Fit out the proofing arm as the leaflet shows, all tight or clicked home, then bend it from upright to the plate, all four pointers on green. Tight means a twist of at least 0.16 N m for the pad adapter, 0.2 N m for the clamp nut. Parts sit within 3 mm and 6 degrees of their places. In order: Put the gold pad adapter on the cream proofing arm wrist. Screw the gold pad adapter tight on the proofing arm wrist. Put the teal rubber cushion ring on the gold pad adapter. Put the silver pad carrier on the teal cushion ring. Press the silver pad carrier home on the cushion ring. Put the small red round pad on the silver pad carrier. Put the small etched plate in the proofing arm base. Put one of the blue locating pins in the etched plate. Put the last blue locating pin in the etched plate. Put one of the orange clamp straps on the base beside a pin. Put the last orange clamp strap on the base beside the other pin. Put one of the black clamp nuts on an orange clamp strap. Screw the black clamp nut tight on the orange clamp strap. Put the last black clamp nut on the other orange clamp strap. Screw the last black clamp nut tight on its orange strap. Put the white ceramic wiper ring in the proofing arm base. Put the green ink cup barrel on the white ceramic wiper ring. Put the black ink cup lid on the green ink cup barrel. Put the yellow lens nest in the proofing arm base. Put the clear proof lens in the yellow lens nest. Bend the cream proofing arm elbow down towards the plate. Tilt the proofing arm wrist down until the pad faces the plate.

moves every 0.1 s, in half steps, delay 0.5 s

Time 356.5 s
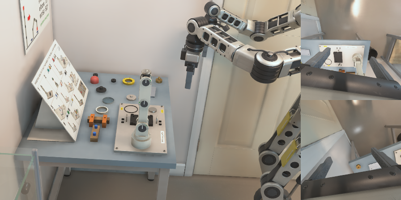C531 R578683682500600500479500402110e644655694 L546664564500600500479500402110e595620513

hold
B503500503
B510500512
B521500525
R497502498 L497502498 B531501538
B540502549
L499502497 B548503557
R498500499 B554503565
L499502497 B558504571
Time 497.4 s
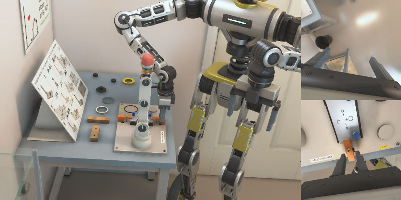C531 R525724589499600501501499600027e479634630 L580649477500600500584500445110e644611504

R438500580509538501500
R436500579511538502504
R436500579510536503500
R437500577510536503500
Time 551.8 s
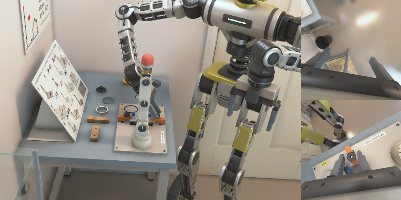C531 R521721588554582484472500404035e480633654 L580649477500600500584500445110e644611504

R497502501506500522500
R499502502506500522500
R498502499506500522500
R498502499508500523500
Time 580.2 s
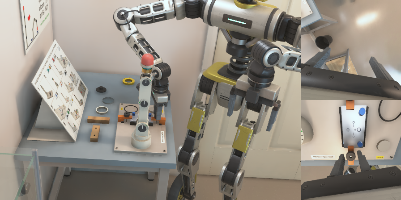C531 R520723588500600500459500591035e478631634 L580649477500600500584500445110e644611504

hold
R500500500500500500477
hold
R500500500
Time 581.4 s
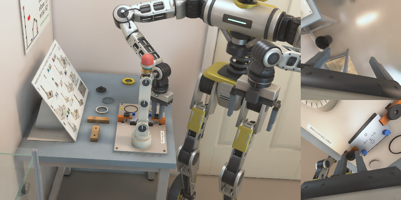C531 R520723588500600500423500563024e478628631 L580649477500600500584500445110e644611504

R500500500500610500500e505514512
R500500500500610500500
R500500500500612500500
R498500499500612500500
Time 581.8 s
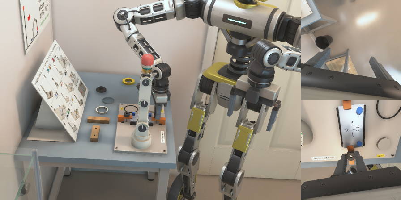C531 R520723588500600500504500600023e479634636 L580649477500600500584500445110e644611504

R498498499500610500500e504512509
R498498499500610500500
R498498499500610500500
R498498499500610500500
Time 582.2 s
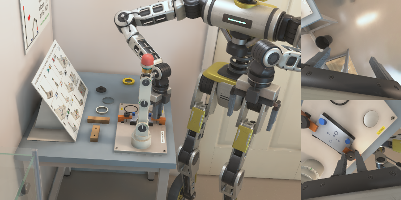C531 R520723588500600500570500572023e479636639 L580649477500600500584500445110e644611504

R498498499500612500500
R498498499500612500500e506510510
R498498499500610500500
R498498499500610500500
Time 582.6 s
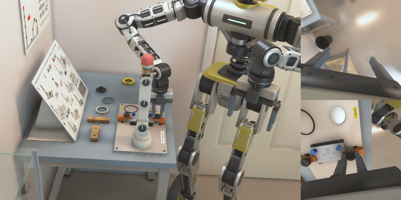C531 R520723588500600500599500486023e481641642 L580649477500600500584500445110e644611504

R498498499500610500500
R498498499500610500500
R498498499500612500500e507512508
R498498499500586500500
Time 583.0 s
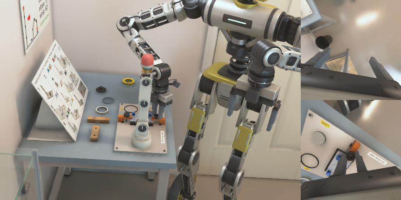C531 R520723588500600500556500417023e483644645 L580649477500600500584500445110e644611504

R497498501502542501500
hold
hold
R497498501500498500514
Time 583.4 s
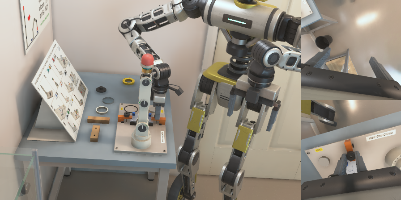C531 R520723588500600500487500401023e484647647 L580649477500600500584500445110e644611504

R497498501500498500512
hold
R503500499
R503500499500492500500
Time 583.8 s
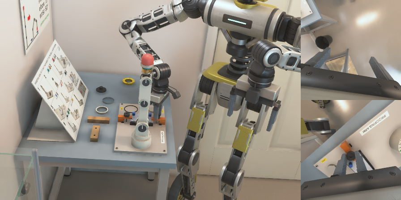C531 R520723588500600500458500409023e485648648 L580649477500600500584500445110e644611504

R502500501500454500500
R500500500500412500500
R500500500500392500500
R500500500500390500500e490482485
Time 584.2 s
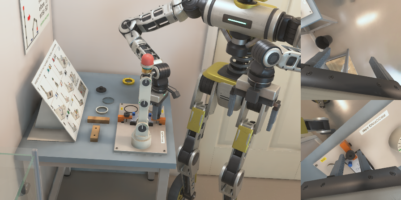C531 R520722588500600500459500409035e485648648 L580649477500600500584500445110e644611504

R500500500500390500500
R500500500500390500500
R500500500500390500500
R500500500500390500500e492482486
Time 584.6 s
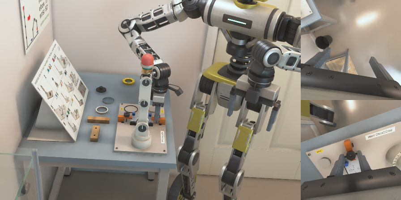C531 R520722588500600500502500400035e484647647 L580649477500600500584500445110e644611504

R500500500500390500500
R500500500500390500500
R500500500500388500500
R500500500500388500500e493482484
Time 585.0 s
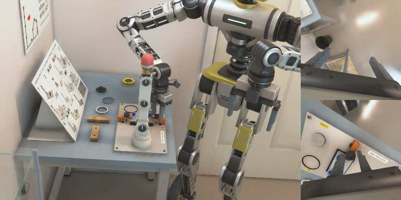C531 R520722588500600500582500443035e482643644 L580649477500600500584500445110e644611504

R500500500500390500500
R500500500500390500500
R500500500500390500500
R501500498500390500500e495482481
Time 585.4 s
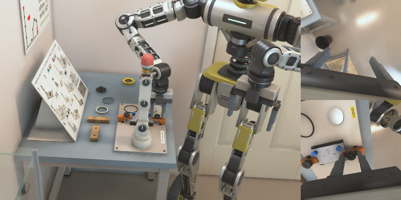C531 R520723588500600500598500522035e480639641 L580649477500600500584500445110e644611504

R500500500499390502500
R500500500500390500500
R500500500500390500500
R500500500500396500500e496478479
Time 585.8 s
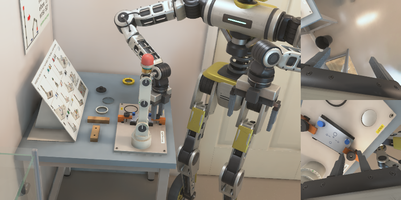C531 R520723588500600500549500587035e479636638 L580649477500600500584500445110e644611504

R500498500500436500500
R500498500500478500500
hold
R500500500500500500477
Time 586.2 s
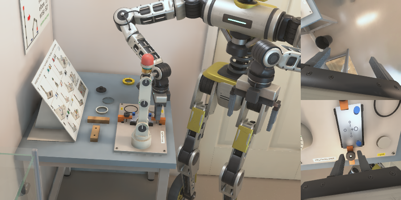C531 R520723588500600500479500598035e478633636 L580649477500600500584500445110e644611504

hold
hold
hold
hold
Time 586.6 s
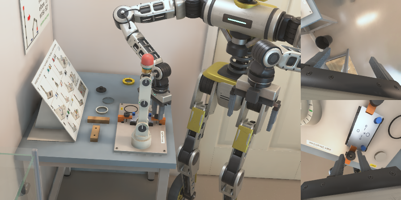C531 R520722588500600500443500582035e478630633 L580649477500600500584500445110e644611504

R500498500
R500496500500508500500
R500496500500546500500
R498496499500588500500
R498496499500608500500
R498496499500610500500
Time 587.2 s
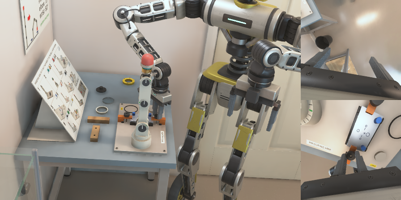C531 R520722588500600500443500582025e478630633 L580649477500600500584500445110e644611504

R498496499500610500500e502510513
R498496499500610500500
R498496499502610501500
R498496499502610501500
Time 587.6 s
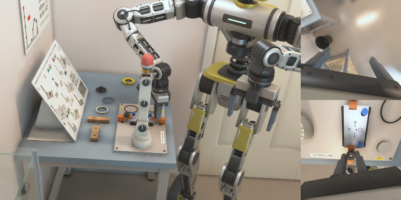C531 R520722588500600500494500600025e478633636 L580649477500600500584500445110e644611504

R500496500500612500500
R498496499499612502500
R498496499499610502500e505512512
R498496499499610502500
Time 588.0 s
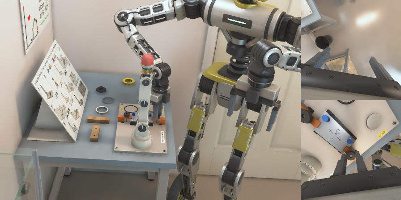C531 R520722588500600500562500579024e479635638 L580649477500600500584500445110e644611504

R498496499499610502500
R498496499500612500500
R498496499500612500500e506510510
R498496499499612502500
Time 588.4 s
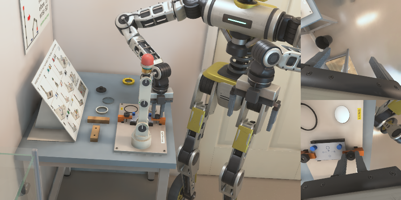C531 R520722588500600501600500507023e480640641 L580649477500600500584500445110e644611504

R498496499499612502500
R500498500500614500500
R500498500500614500500e507512508
R502500501500604500500
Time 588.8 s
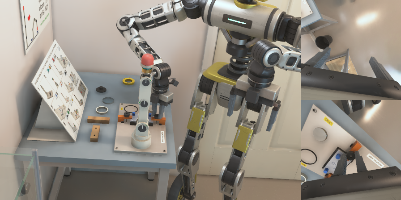C531 R520722588501600500565500424023e482643645 L580649477500600500584500445110e644611504

R502500501500564500500
R503500499500524500500
hold
hold
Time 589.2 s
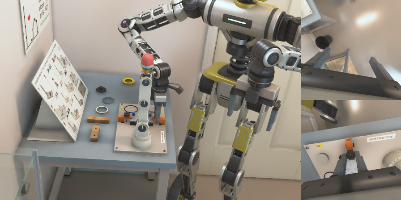C531 R520722588500600500487500401024e484647647 L580649477500600500584500445110e644611504

R500500500498502499514
R500500500498502499511
R500500500500500500500
R500500500
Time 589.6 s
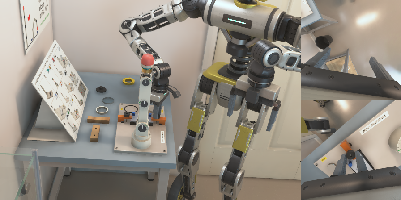C531 R520722588500600500459500409025e485648648 L580649477500600500584500445110e644611504

R500498500
R500488500
R495476501501498498505
R468476512502490497500
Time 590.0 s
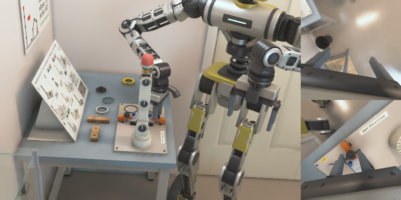C531 R520722588500600500459500409036e485648648 L580649477500600500584500445110e644611504

R437482521501480494511
R416492530501470491500
R404498535501466491507
R398500536501464491500
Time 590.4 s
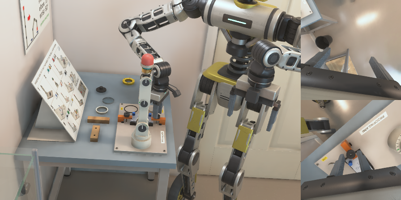C531 R520720588500600500459500409036e485647648 L580649477500600500584500445110e644611504

R398502536501464491508
R399502534502464489500
R399502534502464489507
R398500536499464490500
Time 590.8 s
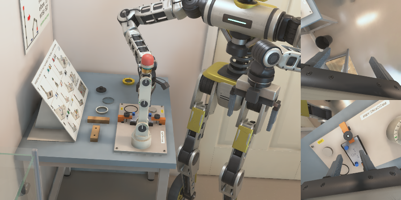C531 R505717593505600502476503403055e482639655 L580649477500600500584500445110e644611504

R401502535497464489505
R409506533499468490500
R422512527498472492500
R452520516498482496500e497508482
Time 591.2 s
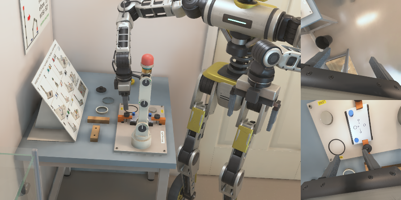C531 R483717601512599504502504400070e481631663 L580649477500600500584500445110e644611504

R479524509500492500500
R495516501500496500500
hold
R502502501
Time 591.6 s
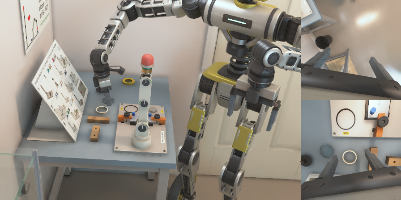C531 R463718609519598507527501404075e481630662 L580649477500600500584500445110e644611504

hold
hold
hold
R500508500
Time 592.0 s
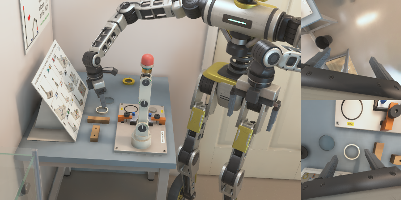C531 R458722610520598507533500406075e481632659 L580649477500600500584500445110e644611504

R500520500
R501536498
R501544498
R500538500
R500526500
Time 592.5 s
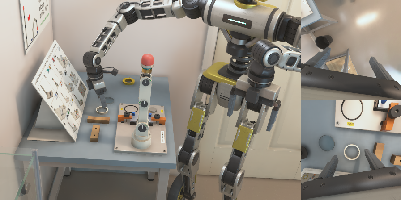C531 R458722610520598507533500406075e481632659 L580649477500600500584500445110e644611504

R501514498
hold
hold
R500498500500500500467
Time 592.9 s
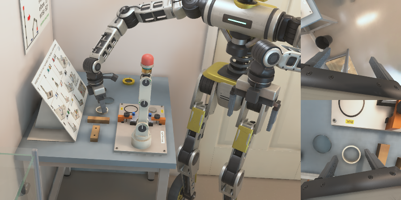C531 R458730610520598507533500406075e481636656 L580649477500600500584500445110e644611504

hold
hold
hold
R500498500
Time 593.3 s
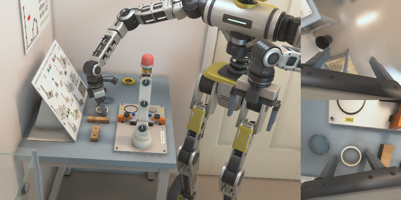C531 R458733610520598507533500406075e482638655 L580649477500600500584500445110e644611504

R500488500
R500470500
R502444501
R512424500
R546434501
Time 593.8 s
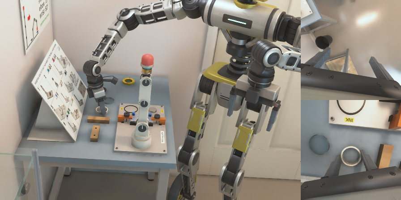C531 R458732610520598507533500406054e482638655 L580649477500600500584500445110e644611504

R581458500
R596482502
R590496501
R562510501
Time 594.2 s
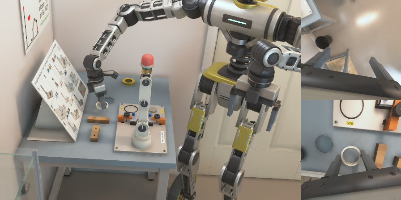C531 R459724610519598507533500406054e481634658 L580649477500600500584500445110e644611504

R532516500
R512514500
hold
hold
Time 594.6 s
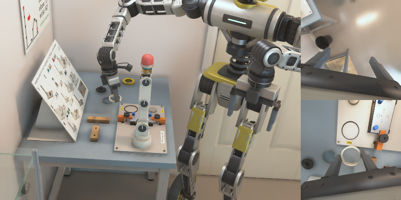C531 R476716610519598507533500406054e482627666 L580649477500600500584500445110e644611504

hold
R511500504
R525504510
R541512517
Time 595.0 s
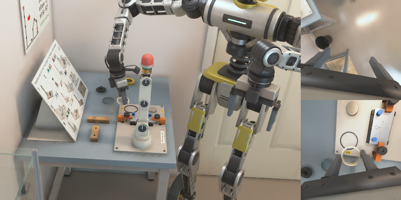C531 R482718610520598507533500406054e482627667 L580649477500600500584500445110e644611504

R550524517
R533540510
R511550504
R502542501
R500526500
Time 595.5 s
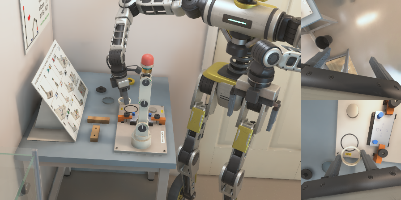C531 R485719612520598507533500406054e483626669 L580649477500600500584500445110e644611504

hold
R500502500
R500502500
hold
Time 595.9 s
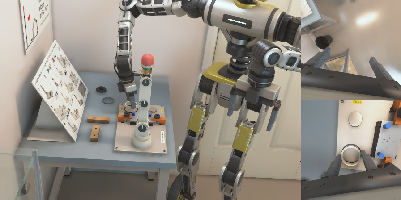C531 R491726614520598507533500406054e483630667 L580649477500600500584500445110e644611504

R500502500500500500516
hold
hold
hold
R500498500
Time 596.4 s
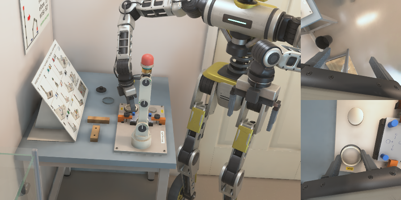C531 R491730614520598507533500406054e483631667 L580649477500600500584500445110e644611504

R500488500
R497474501
R493450505
R480436514499498502500
R455448534496492502500
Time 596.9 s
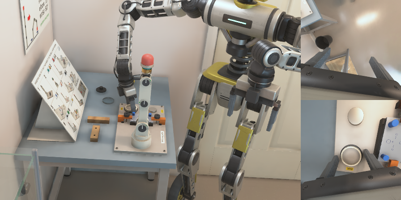C531 R491730614520598507533500406070e483632666 L580649477500600500584500445110e644611504

R432468553496488502504
R420478562498488503500
R419478564497488505500
R419472564495486504500
